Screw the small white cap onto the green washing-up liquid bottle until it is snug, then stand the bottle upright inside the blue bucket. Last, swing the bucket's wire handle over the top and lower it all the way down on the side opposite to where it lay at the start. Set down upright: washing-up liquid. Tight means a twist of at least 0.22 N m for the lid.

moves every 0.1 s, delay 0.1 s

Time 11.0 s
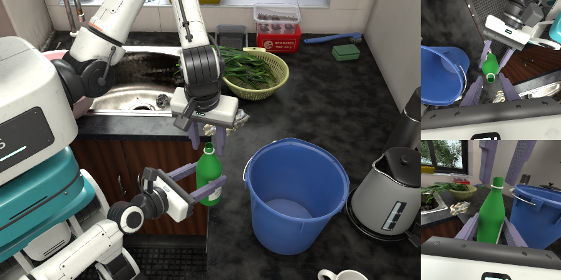C546 R502685399569526567570500428064e404659299 L498659396505598517404500527049e474563451

L504491505498500501500
L510493510495500502500
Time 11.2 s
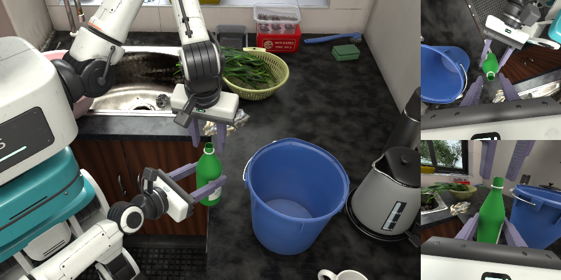C546 R502685399569526567570500428064e404659299 L499656397505599515404500527049e473563453

L517499518493500502500
L522507523492500502500
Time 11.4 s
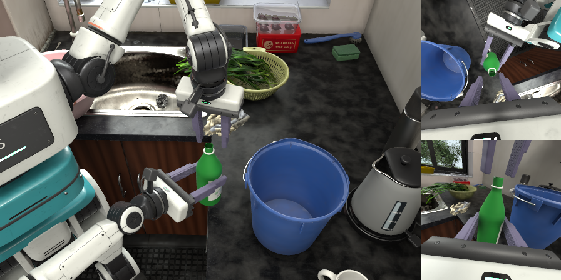C546 R502685399569526567570500428064e404659299 L502656400503599511404500528049e472565456

L525518528493500502500
L528527530494500502500
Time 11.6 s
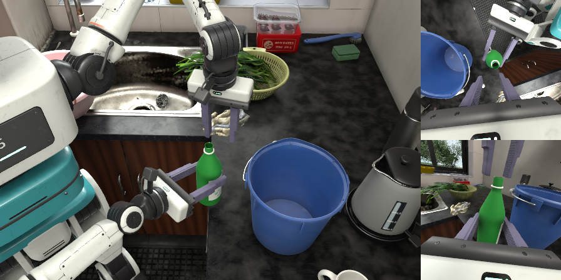C546 R502685399569526567570500428064e404659299 L508659407501600504404500527049e469573466

L528533531
L526536531499500500500
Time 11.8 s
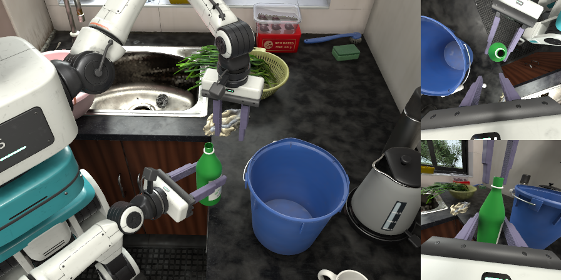C546 R502685399569526567570500428064e404659299 L514667413499600500404499528049e469577469

L524537531
L523538531
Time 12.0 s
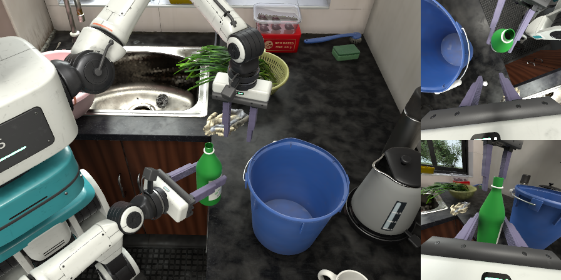C546 R502685399569526567570500428064e404659299 L518673418499600499404499527049e470579470

L521539531
L520541530
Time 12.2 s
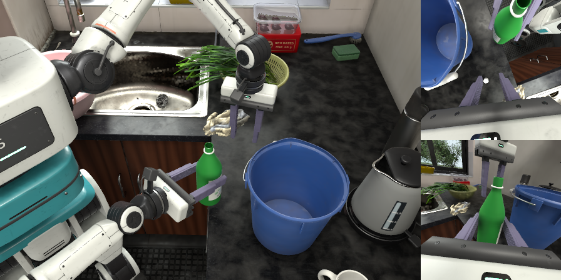C546 R502685399569526567570500428064e404659299 L524683427499600499404499528049e473583471

L520542526
L519542521
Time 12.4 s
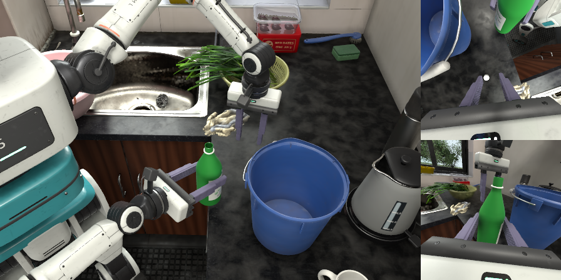C546 R502685399569526567570500428064e404659299 L527690432499600500404499528049e474585471

L517539515
L514533509
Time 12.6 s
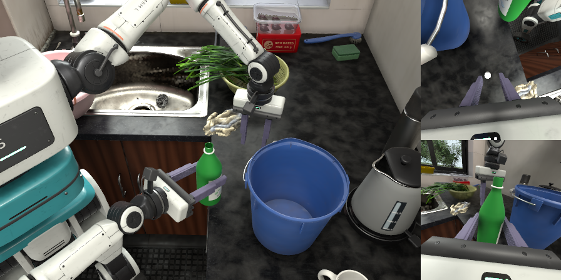C546 R502685399569526567570500428064e404659299 L532702436499600500404499528049e480592470

L509524505
L506514502
